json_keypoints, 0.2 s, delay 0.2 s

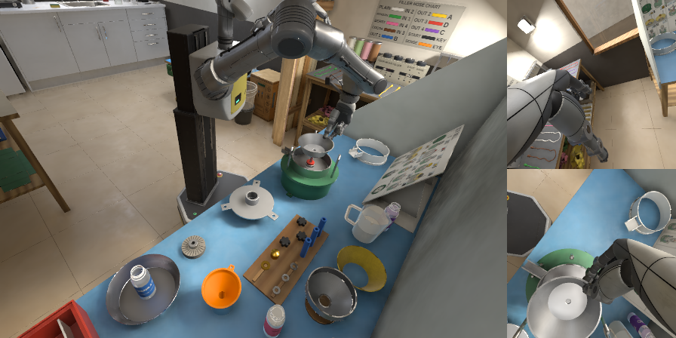R 547 -187 984, -30 -61 -74, 32 67 -67, 0, tips 17 42 133, 25 56 135, 5 54 135, -11 47 60. L 385 555 1197, 0 0 -100, -100 0 0, 104, tips 9 10 133, 25 -112 135, 7 -113 135, -11 -113 131. Base. Camera 473 -1026 1464, -18 74 -65, 95 29 7
{"right": {"points": [582.3, -114.0, 1072.2, 543.6, -193.3, 990.3, 549.9, -180.0, 976.9], "thumb": [17.2, 42.0, 133.4], "index": [25.0, 56.1, 134.6], "middle": [5.4, 54.3, 134.6], "ring": [-10.8, 47.1, 60.0]}, "left": {"points": [385.5, 555.3, 1316.6, 323.4, 555.1, 1196.8, 447.1, 555.1, 1196.5], "thumb": [8.8, 9.9, 133.1], "index": [24.9, -112.4, 134.9], "middle": [6.5, -112.6, 135.3], "ring": [-11.3, -113.3, 131.3]}, "base": [0.0, 0.0, 0.000]}

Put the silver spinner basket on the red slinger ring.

{"right": {"points": [582.6, -113.8, 1066.5, 543.9, -193.2, 984.7, 550.2, -179.9, 971.2], "thumb": [12.2, 62.0, 125.5], "index": [22.5, 47.2, 130.6], "middle": [5.9, 45.5, 129.4], "ring": [-10.8, 47.2, 60.0]}, "left": {"points": [385.1, 555.1, 1316.7, 323.2, 555.0, 1196.8, 446.9, 555.0, 1196.7]}, "base": [0.0, -0.1, 0.000]}
